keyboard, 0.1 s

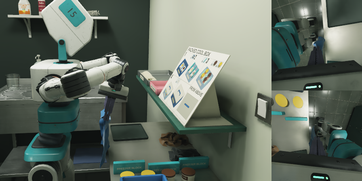R -131 411 1137, -25 96 14, -97 -25 -5, 2. L -163 460 1371, -22 95 -20, 96 25 13, 3. Base. Camera 673, 0 24 97, 100 -1 0

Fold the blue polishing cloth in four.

R> f16 j1 x2 L> f16 j1 x3
